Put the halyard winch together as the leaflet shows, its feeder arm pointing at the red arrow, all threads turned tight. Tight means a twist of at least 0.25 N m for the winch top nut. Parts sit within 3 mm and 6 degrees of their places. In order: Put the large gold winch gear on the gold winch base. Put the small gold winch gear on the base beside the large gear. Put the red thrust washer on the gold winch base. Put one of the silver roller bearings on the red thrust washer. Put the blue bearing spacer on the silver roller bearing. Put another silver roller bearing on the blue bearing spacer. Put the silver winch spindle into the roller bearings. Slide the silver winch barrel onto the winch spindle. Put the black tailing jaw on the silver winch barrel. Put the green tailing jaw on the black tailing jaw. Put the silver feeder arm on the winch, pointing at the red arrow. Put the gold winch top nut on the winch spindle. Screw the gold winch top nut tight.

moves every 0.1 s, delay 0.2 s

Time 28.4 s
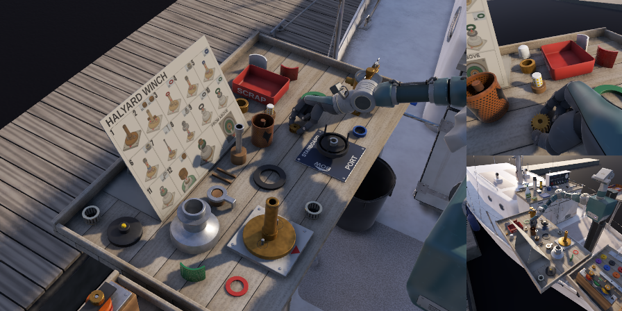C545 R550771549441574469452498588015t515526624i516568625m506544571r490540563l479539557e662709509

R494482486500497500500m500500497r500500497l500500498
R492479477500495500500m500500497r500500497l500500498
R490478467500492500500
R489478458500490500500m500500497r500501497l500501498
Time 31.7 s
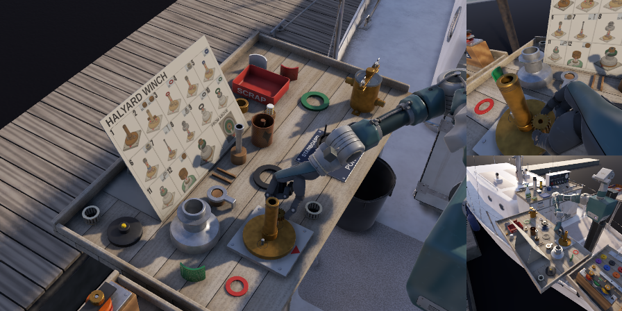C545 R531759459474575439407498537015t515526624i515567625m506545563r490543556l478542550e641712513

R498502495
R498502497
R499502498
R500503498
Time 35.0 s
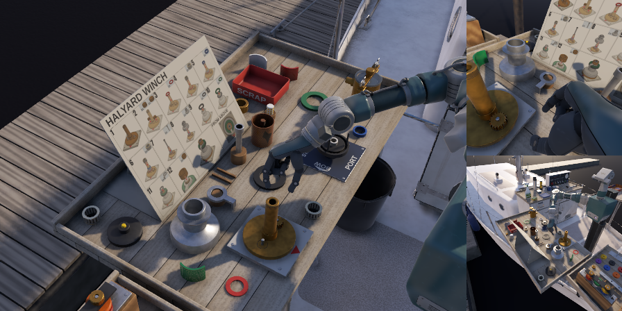C545 R533755484490590457402498519027t515518624i515575625m506544572r490541561l479539557e642702514

R500481545516489499500
R500482545516489500500r500501501
R501483542515489500500r500501501
R501486536513491500500r500501501
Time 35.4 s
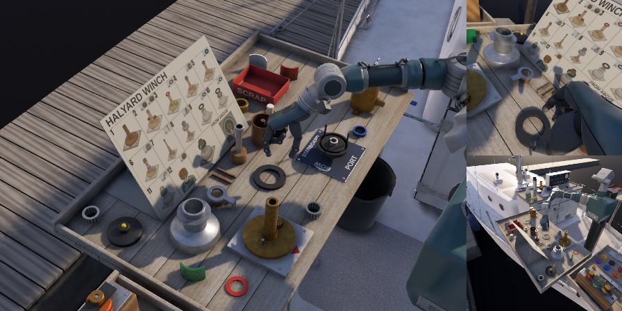C545 R534748505497598478400498503027t515518624i515575625m506544574r490539564l478539559e641699514

R500489526509493501500
R500493517506495501500r500500501
R500496507504498500500
R500498501
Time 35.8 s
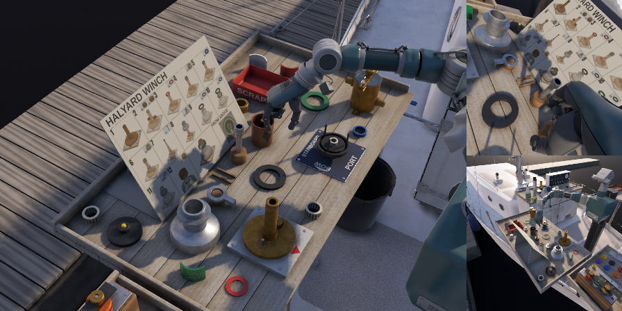C545 R534742520499600494401498490027t515518624i515575625m506544574r490540565l478539559e639698514

hold
hold
B500499501
B499495503
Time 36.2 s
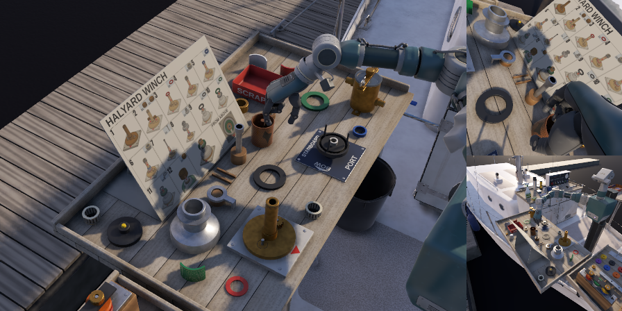C545 R534742522499600496401499489027t515518624i515575625m506544574r490540566l478539559e639697514

B499490507
B498484512
B497479516
B497475519
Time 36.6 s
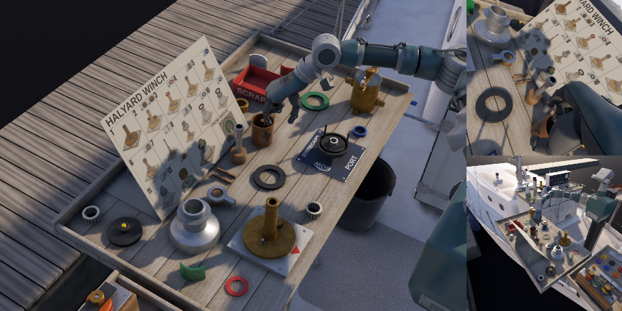C545 R534742523499600496401499487027t515518624i515575625m506544574r490540566l478539559e639697517

B497470521
B496466525
B496462528
B495459531
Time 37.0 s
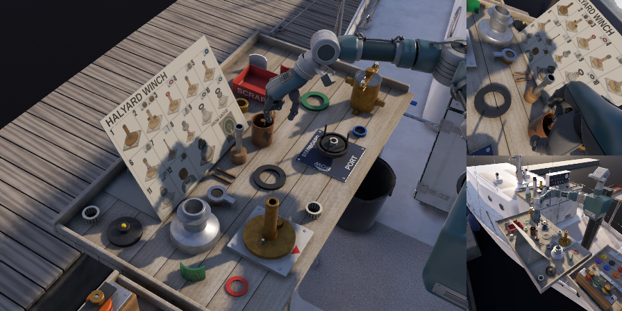C545 R534742526500600496402499481027t515518624i515575625m506544574r490540566l478539559e639697527

B495456533
B495453535
B495450536
B495449537
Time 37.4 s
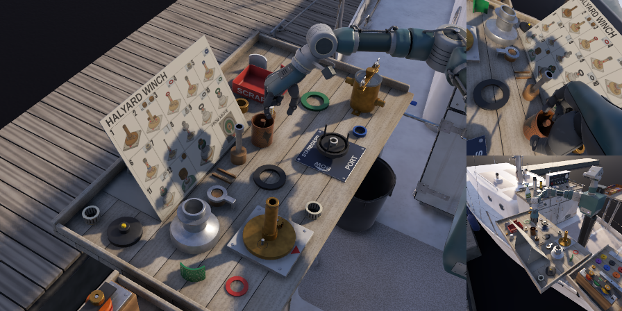C545 R534742531500600496404499471027t515518624i515575625m506544574r490540566l478539559e638697543

B495448538
B495448539
B495447539
B495448539
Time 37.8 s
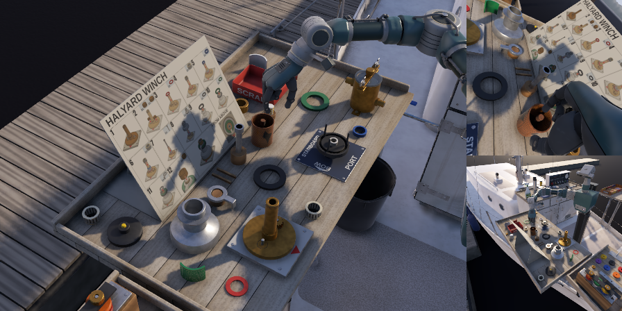C545 R533742537500600496408499460027t515518624i515575625m506544574r490540566l478539559e635697561

B494449538
B494451536
B495452535
B495455533
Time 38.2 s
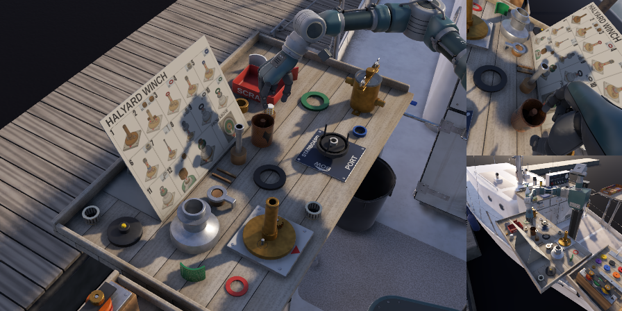C545 R532742543501600496413499450027t515518624i515575625m506544574r490540566l478539559e630697578

B495458531
B496461529
B497465526
B497469523
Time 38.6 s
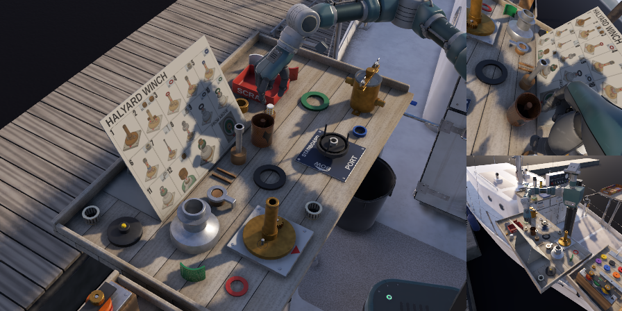C545 R530742548501600496419499441027t515518624i515575625m506544574r490540566l478539559e625697592

B497474519
B497479516
B497484512
B498488509
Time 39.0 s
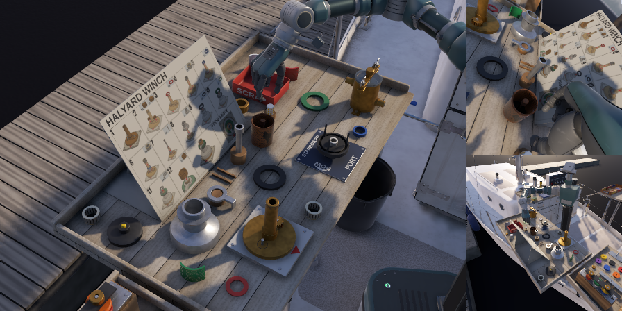C545 R528742551502600496422499437027t515518624i515575625m506544574r490540566l478539559e620697601

B499493505
hold
hold
hold
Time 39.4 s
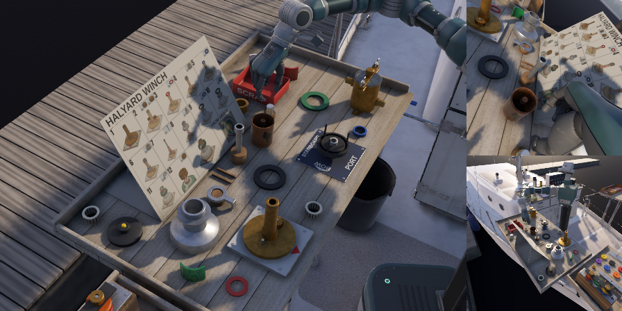C545 R528742552502600496423499436027t515518624i515575625m506544574r490540566l478539559e619697603

hold
hold
R498501504502499501500
R495503510503497503500
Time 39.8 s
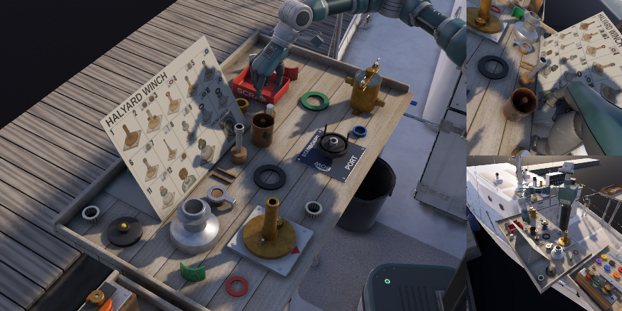C545 R528742551502600496423499436027t515518624i515575625m506544574r490540566l478539559e619697603

R490506518505495505500
R486509526507493507500
R482511532509491509500
R479513536510490511500
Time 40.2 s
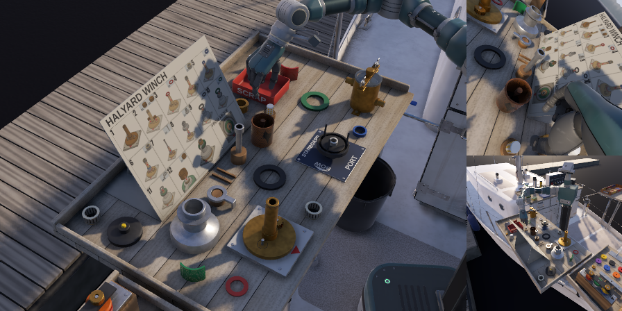C545 R522745562493600505430499429027t515518624i515575625m506544574r490540566l478539559e619699603

R478513538510490512500
R479513539510489512500e495508497
R479513539510489513500e496508497
R479513539509489513500
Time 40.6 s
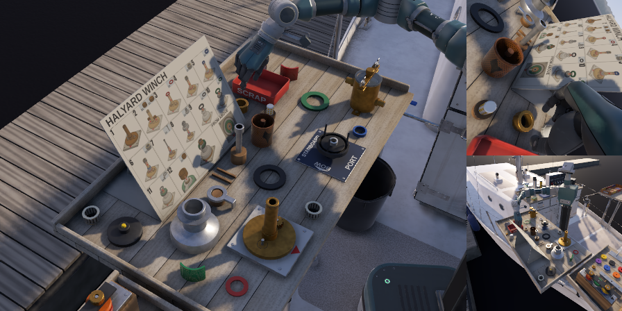C545 R513750577477596516440500420027t515518624i515575625m506544574r490540566l478539559e617702602

R480515538508489513500
R480517536507489513500
R480520529507490512500
R482522520506491511500
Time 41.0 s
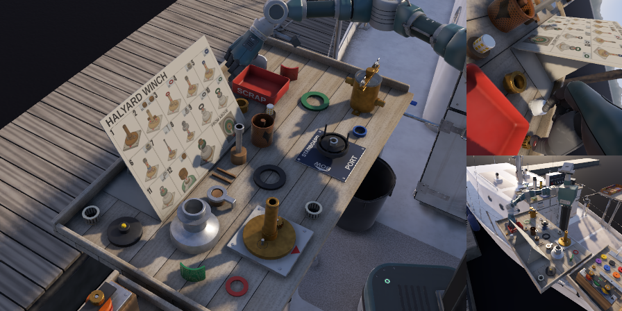C545 R503757595457588522454500411027t515518624i515575625m506544574r490540566l478539559e614709600

R487519511504494508500
R494514505502497505500
R498507500
R501501499501499501500
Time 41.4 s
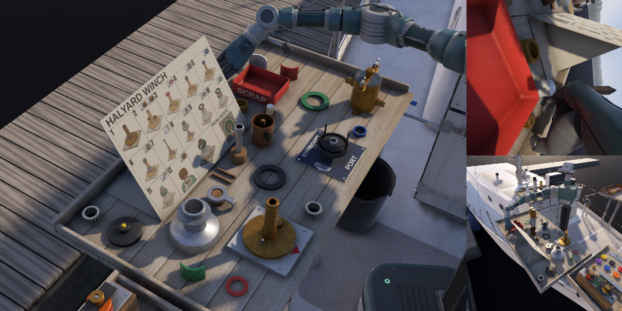C545 R497765602445581522462500407027t515518624i515575625m506544574r490540566l478539559e608716594

hold
hold
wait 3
R502498498
hold
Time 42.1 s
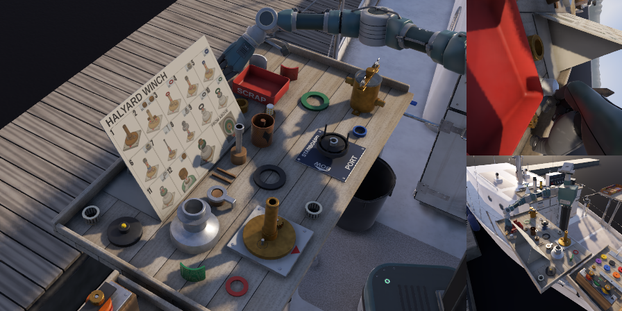C545 R496766602445580523463501407027t515518624i515575625m506544574r490540566l478539559e608716594

hold
hold
R498503499t500505500i500495500
R496508498
R497510497i500495500
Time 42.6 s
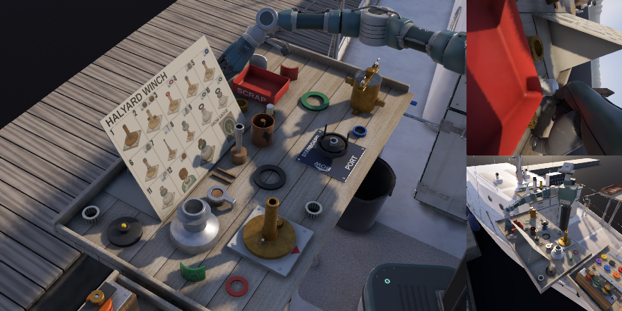C545 R496766602444580523463501407026t515519624i515575625m506544574r490540566l478539559e607716593

R499508498t500504500i500495500
R501503498500501501500t500504500i500495500
R502500499t500504500i500495500
Rt500504500i500495500
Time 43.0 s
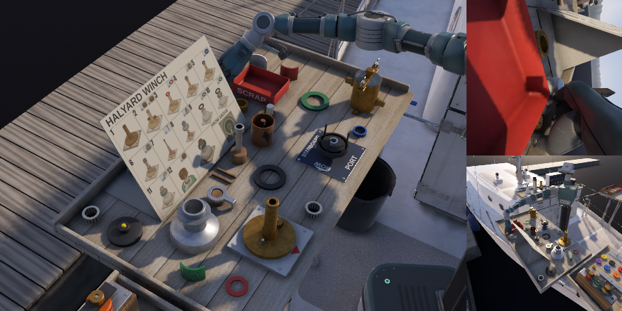C545 R494770601445580523463501407018t515524624i515569625m506544574r490540566l478539559e605718591

Rt500504500i500495500
R501500498t500504500i501494500
Ri501496499
Rt501509498i501491497m500500498r500501498l501501498
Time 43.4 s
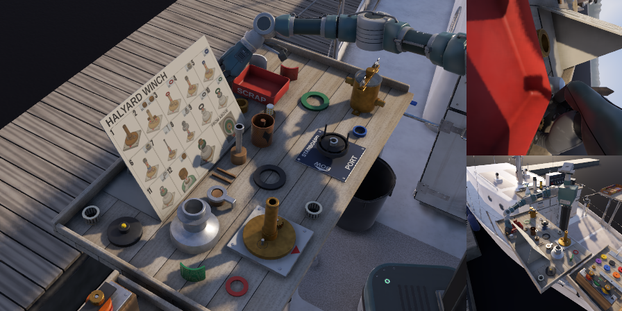C545 R495770602444580523462500407012t515527625i515565626m506544574r490540566l478539559e606718591

Rt502515495i502487495m500500497r500500497
R502498498m500500497l501501497
R502496498t502516496i502486496m500500497r500500497
R503491498m500500497r500500497l500500498e499495500
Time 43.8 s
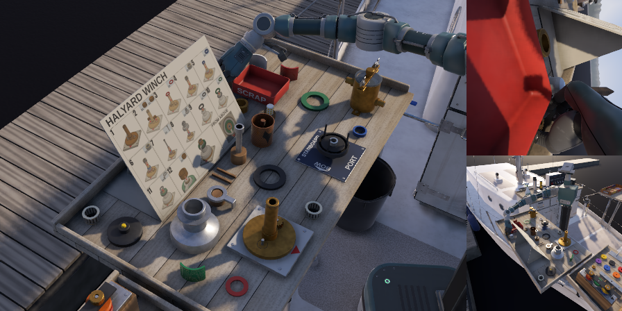C545 R495770602444580523462500407011t515528624i515563625m507544572r490540564l479540557e606718591

R504484495m500500497r500500497l500500498e503491504
R508475489500502500500e511488513
R513470481500503500500t502514496i503485495m500500497r500501497l500501498e519484520
R519469471500504500500e524481522
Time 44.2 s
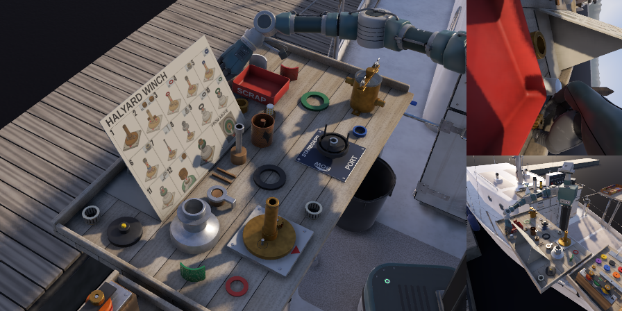C545 R495766600444580523462500408010t515529624i515563626m507544568r490540561l479540555e609715595

R524473462500506500500
R527478457500506500500m500500497r500501498l500501498
R529482455499506500500
R528485454499506500500
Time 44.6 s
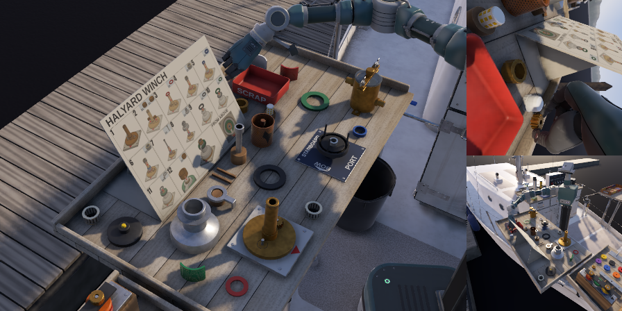C545 R505753585446579528454501411010t515528624i516563625m507544565r490541558l478541553e621706604

R527486453499506500500t501515496m500501499r499501499
R525486452499506500500
R523487452499506499500
R520488455500506499500
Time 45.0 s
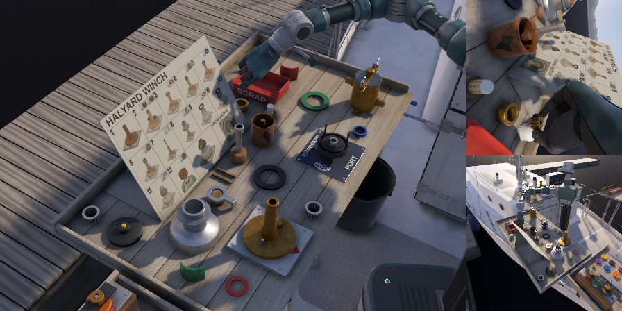C545 R515747568448579532448500415011t515528624i516563625m507545563r490542557l478542551e625702607

R517489461500506500500
R512492471e492495497
R508495480499502500500
R504497490
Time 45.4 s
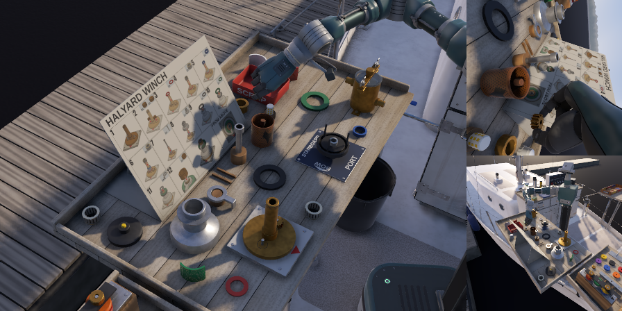C545 R522743550451580535441499419011t515528624i516563625m507545563r490542556l478542551e622700605

hold
hold
hold
Rt502515496i501486496r500501499
R501500499
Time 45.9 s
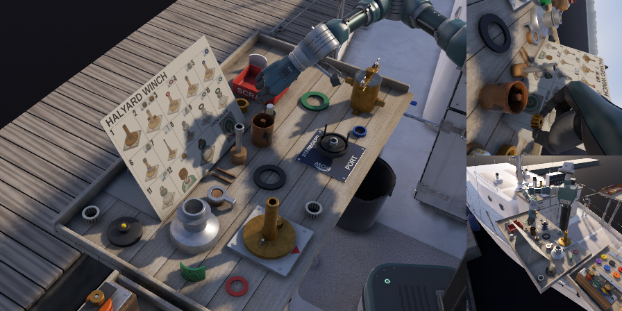C545 R523742547452580536440499420011t515528624i516563625m507545563r490542556l478542551e621700604

hold
hold
hold
B500502499
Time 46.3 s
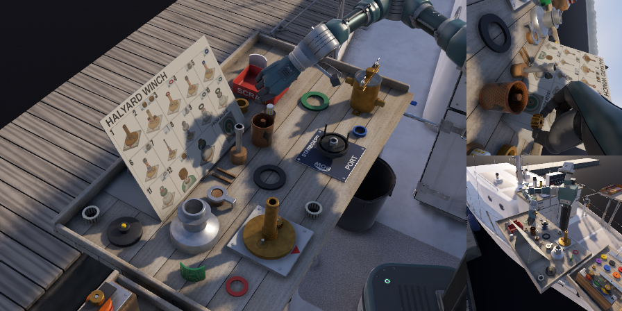C545 R523742547452580535440499420011t516529624i515563626m507545563r490543556l478542551e621700604

B500507496
B500514491
R501499497501500500500 B501521485
B501528481
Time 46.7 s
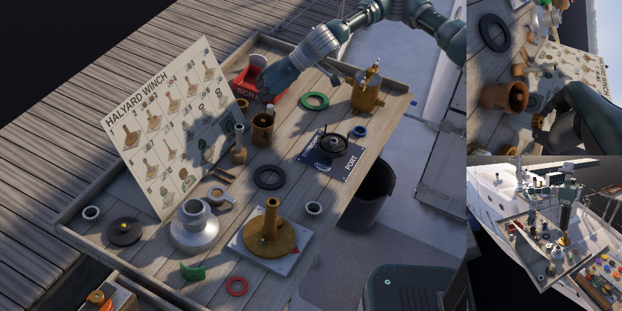C545 R524742546452580536439499421011t516529624i515563626m507545563r490543556l478542551e622700602

B501535477
B501541473
B502546468
B502551465
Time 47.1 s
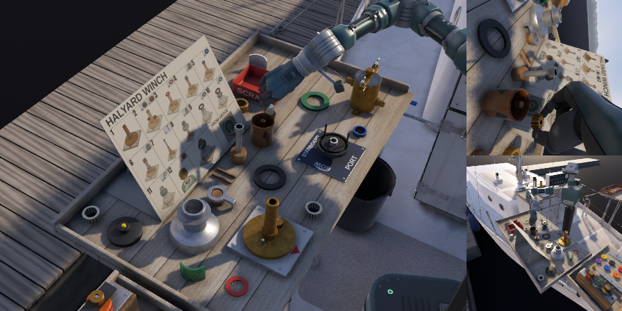C545 R527742541455580540433500425011t516529624i515563626m507545563r490543556l478542551e628700591

B503556462
B503560459
B504564456
B504567455
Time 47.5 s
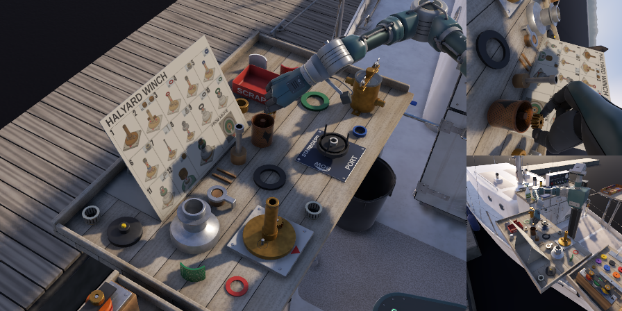C545 R531742534460580545425499434011t516529624i515563626m507545563r490543556l478542551e637700572

B504570453
B504571452
B504572451
B504572451
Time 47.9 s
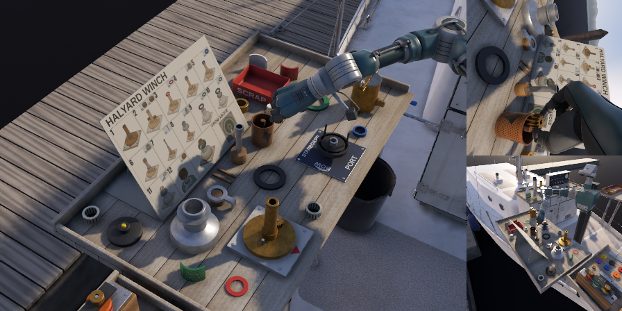C545 R534742524467580550417500445011t516529624i515563626m507545563r490543556l478542551e645700546

B504571451
B504570452
B503568454
B503565455
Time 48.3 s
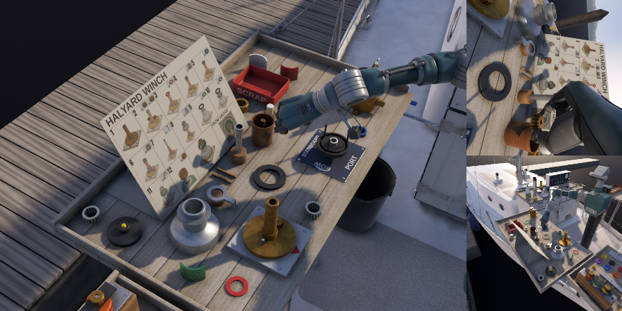C545 R537742513474580554409500458011t516529624i515563626m507545563r490543556l478542551e650700519

B503562457
B503559460
B503554464
B502549467
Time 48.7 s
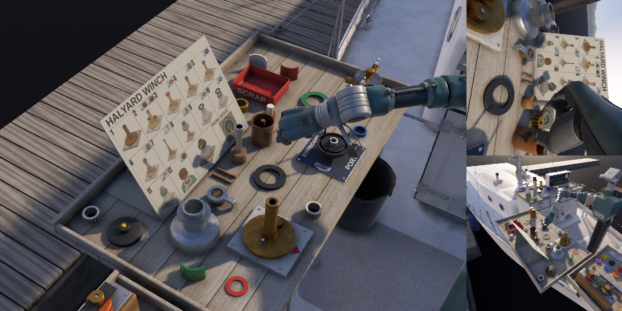C545 R538742504482580557405500470011t516529624i515563626m507545563r490543556l478542551e651700494

B502543470
B501537474
B501531479
B500525484
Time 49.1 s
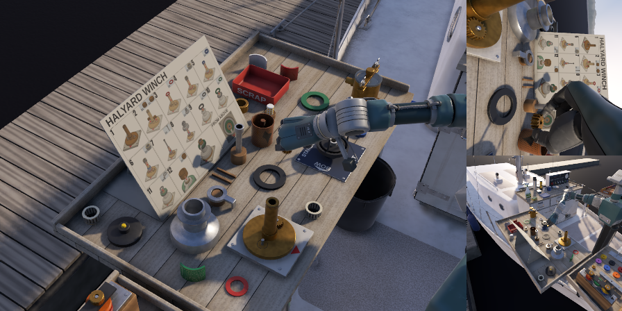C545 R537742497487580559402500479011t516529624i515563626m507545563r490543556l478542551e649700477

B500518488
B500511493
hold
hold
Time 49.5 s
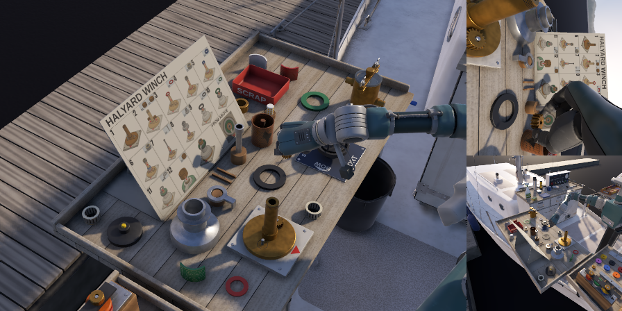C545 R537742494489580559401500483011t516529624i515563626m507545563r490543556l478542551e648700469

hold
hold
hold
R495499493500501500500
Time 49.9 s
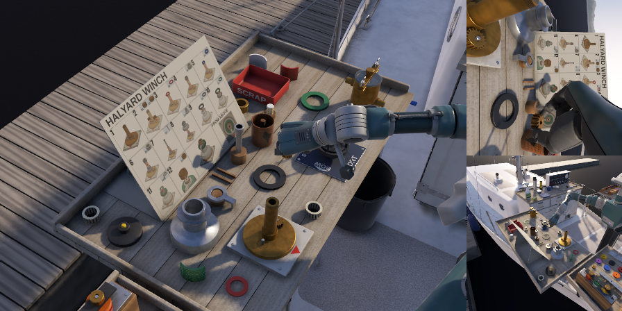C545 R537742494489580559401499483011t516529624i515563626m507545563r490543556l478542551e648700470

R490498487500502500500
R482498479500503500500
R475498472500504500500
R469498466500505500500
